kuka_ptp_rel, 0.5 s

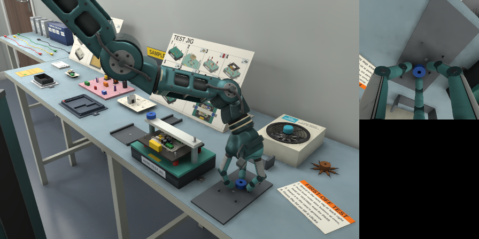R joints -11 29 44 -40 -54 -107, 562 33 27, 1 0 -100, -73 69 -1, 39, tips 0 -27 153, 24 14 153, -24 14 153. Torso joints 813. Base. Camera 427 -644 567, -4 88 -46, 100 4 -1

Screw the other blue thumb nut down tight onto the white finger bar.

PTP_REL {A1 -0.04, A2 0.45, A3 -1.24, A4 -0.40, A5 0.56, A6 0.67}
GRIP(12.1)
SET_thumb({thumb_x 0.0, thumb_y 13.2, thumb_z -4.4})
SET_index({index_x -16.7, index_y -9.6, index_z -5.0})
SET_middle({middle_x 15.5, middle_y -8.7, middle_z -5.0})
